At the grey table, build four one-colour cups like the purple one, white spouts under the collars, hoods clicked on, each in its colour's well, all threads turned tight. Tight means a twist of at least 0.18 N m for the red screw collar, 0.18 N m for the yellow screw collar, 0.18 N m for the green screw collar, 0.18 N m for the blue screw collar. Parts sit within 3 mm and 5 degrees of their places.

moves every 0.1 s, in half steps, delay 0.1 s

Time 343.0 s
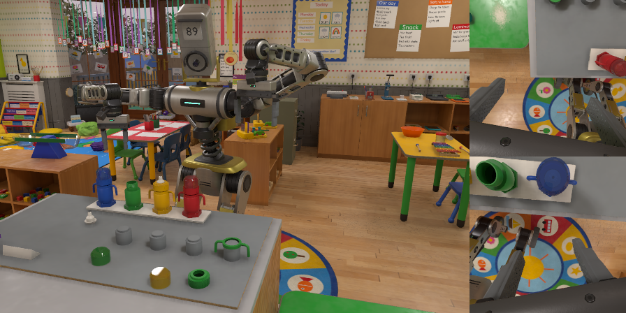C515 R382585600500600500400500498065e340538654 L511547531500600500413500548110e566506581

B500500427
B500500432
B500500437
B500500442
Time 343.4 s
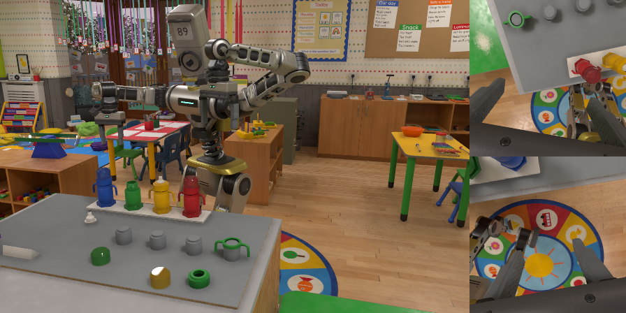C515 R373585620500600500402500520065e343538683 L484547525500600500425500566110e548506561

B500500449
L502500500 B500500456
B500500464
B500500472
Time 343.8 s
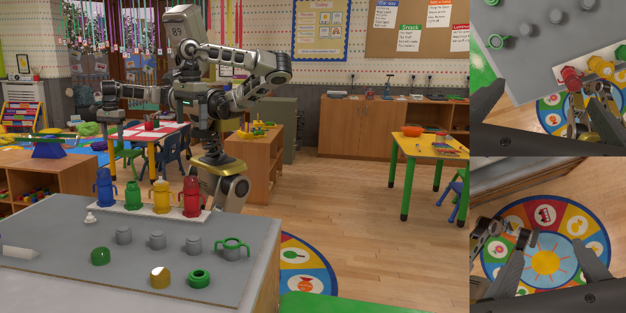C515 R369585635500600500406500535065e350538703 L464547524500600500436500577110e532506549

R500498498 B500500480
L502500498 B500500489
R500500498
hold
